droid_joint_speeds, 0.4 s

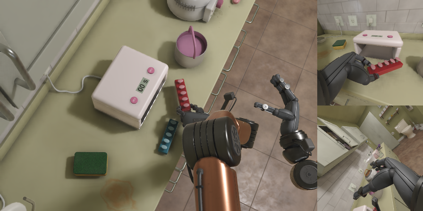R joints 49 81 44 135 -33 -90 26, 489 -76 1133, 75 64 16, 66 -75 -8, 81, tips 13 -10 103, 18 89 104, 3 90 105, -11 90 102. L joints -7 85 10 85 63 -76 32, 572 82 900, 72 1 -69, 1 -100 0, 13, tips 12 -23 104, 13 -58 105, 5 -38 53, -8 -35 48. Torso joints 272. Camera 184 298 1934, 36 -12 -92, -20 -98 5

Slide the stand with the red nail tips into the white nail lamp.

[0.00, 0.00, 0.00, 0.00, 0.00, 0.00, 0.00, 0.00, 0.000, 0.000, 0.000, 0.000, 0.000, 0.000, 0.000, 0.000, 0.000, 0.000, 0.000, 0.000, -0.07, 0.26, 0.17, -0.62, 0.54, -0.35, -0.08, 1.00, 0.000, 0.000, 0.000, 0.000, 0.000, 0.000, 0.000, 0.000, 0.000, 0.000, -0.002, -0.002, 0.000]
